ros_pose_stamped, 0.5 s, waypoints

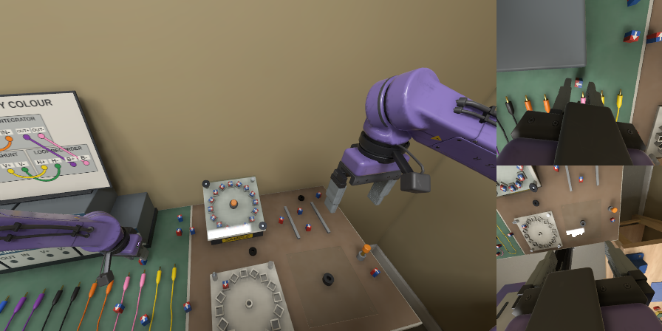R 360 -291 341, 0 0 -100, 0 -100 0, 94. L 503 260 55, 22 -5 -97, -24 -97 0, 31. Base. Camera 135 -18 652, 77 -16 -62, -20 -98 0
right_pose: {position: {x: 0.3598, y: -0.2906, z: 0.3412}, orientation: {x: -1.000, y: 0.000, z: 0.002, w: 0.002}}
right_gripper: {position: 0.0940}
left_pose: {position: {x: 0.5035, y: 0.2595, z: 0.0545}, orientation: {x: 0.986, y: -0.120, z: 0.112, w: 0.013}}
left_gripper: {position: 0.0309}
base: {forward: 0.0000, left: 0.0000, turn_left: 0.000}

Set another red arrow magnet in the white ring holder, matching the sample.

right_pose: {position: {x: 0.3600, y: -0.2901, z: 0.3412}, orientation: {x: -1.000, y: 0.000, z: 0.002, w: 0.002}}
left_pose: {position: {x: 0.5029, y: 0.2596, z: 0.0268}, orientation: {x: 0.986, y: -0.121, z: 0.112, w: 0.012}}
left_gripper: {position: 0.0299}
base: {forward: 0.0001, left: 0.0000, turn_left: 0.000}
